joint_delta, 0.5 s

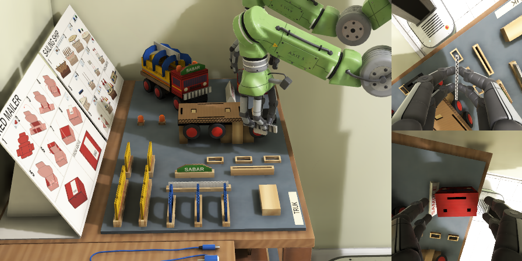R joints 17 -18 54 80 70 -159 -139, 432 -306 98, 0 0 -100, -98 -20 0, 106, tips 18 -61 146, 18 61 146, -18 61 146, -18 -60 146. L joints -11 -16 63 68 108 165 -8, 448 111 110, -8 -3 -100, 58 81 -7, 0, tips 18 7 146, 18 -8 146, -18 -8 146, -18 8 146. Torso joints 752. Base. Camera 577 1554 833, 2 -89 -46, -100 -1 -3

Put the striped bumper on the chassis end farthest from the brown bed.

R500500500500500500500501t500500500i500500500m500500500r500500500 L442482604389523498359500t500486493i500522488m500520489r500480489 B500500500
